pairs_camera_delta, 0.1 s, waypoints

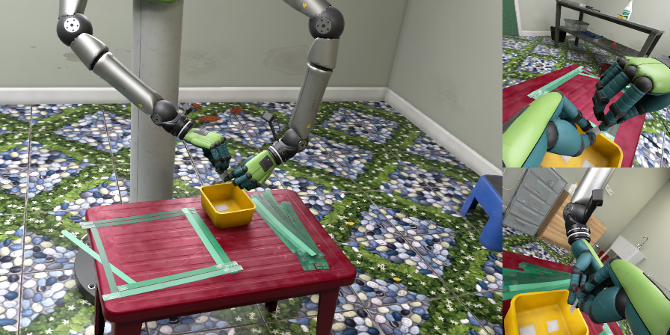R -83 -1 1610, 32 89 33, 90 -18 -40, 0, tips 14 42 123, 21 51 125, 4 50 124, -12 51 122, -28 53 109. L -64 32 1618, -80 40 45, 27 -43 86, 0, tips 15 -39 124, 18 -50 125, 6 -44 68, -10 -40 61, -21 -40 55. Camera 1397, 11 -88 -47

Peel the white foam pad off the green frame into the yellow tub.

R: position x=+0 y=+1 z=+1 rotation rx=-0.2 ry=-0.2 rz=+0.4 thumb thumb_x=+1 thumb_y=+2 thumb_z=-1 index index_x=+0 index_y=-2 index_z=-1 middle middle_x=+0 middle_y=+0 middle_z=+0 ring ring_x=+0 ring_y=+0 ring_z=+0 little little_x=+0 little_y=+0 little_z=+0 | L: position x=+2 y=+2 z=+1 rotation rx=+0.0 ry=+0.5 rz=-0.5 grip=+1 thumb thumb_x=+1 thumb_y=-12 thumb_z=-4 index index_x=+1 index_y=+10 index_z=-4 middle middle_x=+0 middle_y=+0 middle_z=-2 ring ring_x=+0 ring_y=+0 ring_z=-3 little little_x=+0 little_y=+0 little_z=-2
